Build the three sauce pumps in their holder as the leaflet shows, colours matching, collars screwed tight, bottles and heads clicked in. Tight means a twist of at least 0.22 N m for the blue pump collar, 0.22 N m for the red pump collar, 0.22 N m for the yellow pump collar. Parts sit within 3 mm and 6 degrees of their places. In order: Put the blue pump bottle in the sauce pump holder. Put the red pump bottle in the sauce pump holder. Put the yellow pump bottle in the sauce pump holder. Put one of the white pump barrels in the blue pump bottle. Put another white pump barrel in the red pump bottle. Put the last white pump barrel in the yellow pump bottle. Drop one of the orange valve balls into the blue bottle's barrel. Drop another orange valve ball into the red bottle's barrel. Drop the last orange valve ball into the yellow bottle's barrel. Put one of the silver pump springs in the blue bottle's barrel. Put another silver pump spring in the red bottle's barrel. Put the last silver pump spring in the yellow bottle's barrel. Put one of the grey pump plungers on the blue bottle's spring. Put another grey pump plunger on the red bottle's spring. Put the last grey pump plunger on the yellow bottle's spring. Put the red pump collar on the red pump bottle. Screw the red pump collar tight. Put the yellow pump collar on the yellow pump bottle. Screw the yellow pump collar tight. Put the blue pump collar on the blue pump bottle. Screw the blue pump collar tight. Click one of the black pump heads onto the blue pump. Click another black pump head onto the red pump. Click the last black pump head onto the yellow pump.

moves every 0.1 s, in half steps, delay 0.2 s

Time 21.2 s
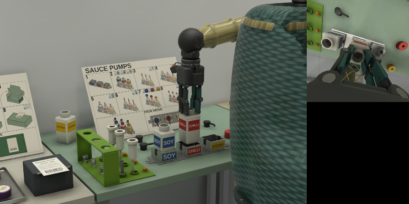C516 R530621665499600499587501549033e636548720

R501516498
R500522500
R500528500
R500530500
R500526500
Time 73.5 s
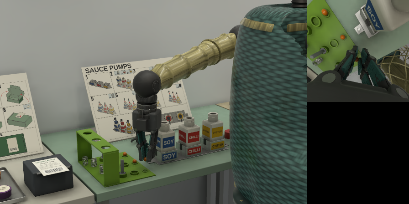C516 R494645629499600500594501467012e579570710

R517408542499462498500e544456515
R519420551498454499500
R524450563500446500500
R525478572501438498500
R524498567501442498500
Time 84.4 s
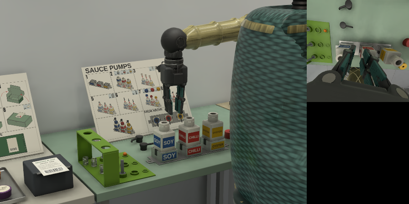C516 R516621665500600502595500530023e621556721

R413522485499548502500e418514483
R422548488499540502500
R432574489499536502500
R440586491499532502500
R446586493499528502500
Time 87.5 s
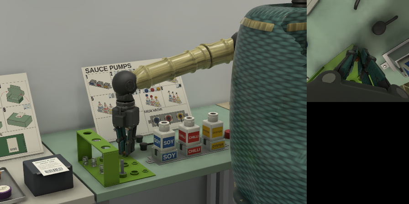C516 R475655659500600500590500457012e581575710

R551414517501480498500
R557412518501478498500
R565420519499476498500e569462522
R569424522499474498500
R580440527499470498500
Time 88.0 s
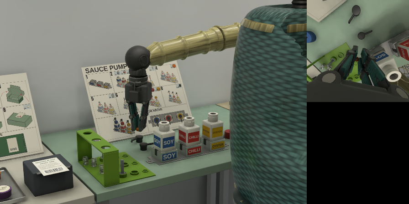C516 R488633663499600501596501472012e593563715

R590458528499466498500
R595474531501462498500e599490516
R601488533501460498500e608504514
R603496534499462498500
R601498533499462498500
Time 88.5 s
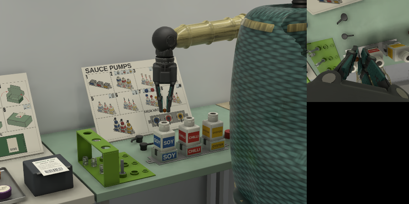C516 R511620671499600501600501504012e617556720

R599502531501462498500
R596508529501464498500e605514495
R582510526499468498500
R567512521499474498500
R548510516501482498500
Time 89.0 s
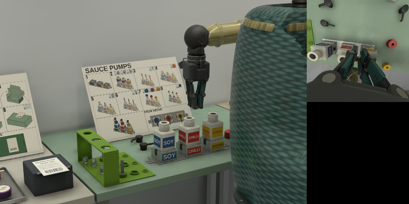C516 R538621679499600500593501538012e648557721

R532508511501486498500
R519504505
hold
R500500500
hold
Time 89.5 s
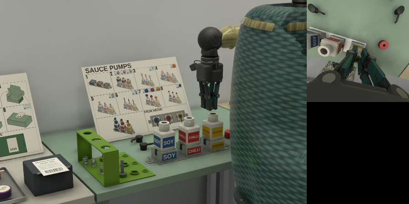C516 R548623682500600500587500550012e662559718

hold
R505504491500498500500
R509508484
R506508485
R502508492
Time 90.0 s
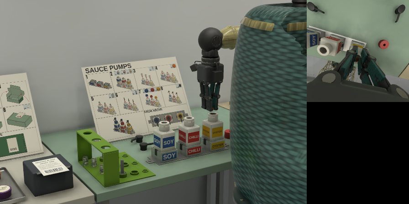C516 R549623681500600500586500550012e662559718

R499506496500500500500
R501504498e500512500
Re502510501
hold
hold
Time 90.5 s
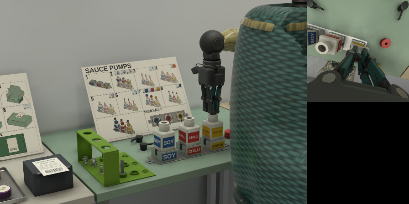C516 R550625679500600500586500550012e662560718

hold
R498500499500500500510
hold
hold
hold
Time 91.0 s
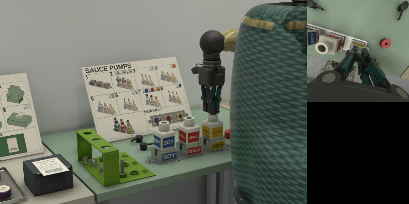C516 R550625679500600500586500550018e662561718

R499496498
R487486494502506501500
R470476487502512499500
R443476475503522497500
R416484466504532495503e388482514
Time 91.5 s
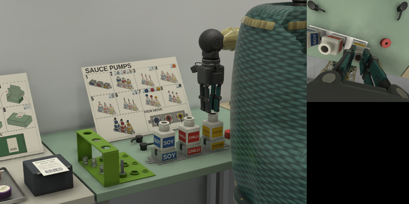C516 R548623679500600501588500548022e661560719

R401490459504538495500e370490511
R398494458505540495500e366488503
R400494457505540497500e369486494
R400494457507540498500e371486486
R398494458507540498500e369484477
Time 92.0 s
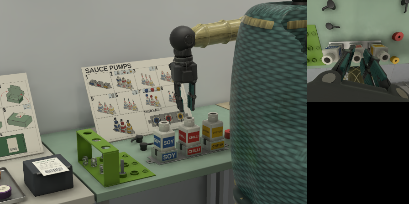C516 R524620669506600503598494517025e631555721

R398498458507540498503e375486473
R400498457507540498500e382490468
R400500457509540498500e384492463
R398504456509540498500
R398504458509540498500
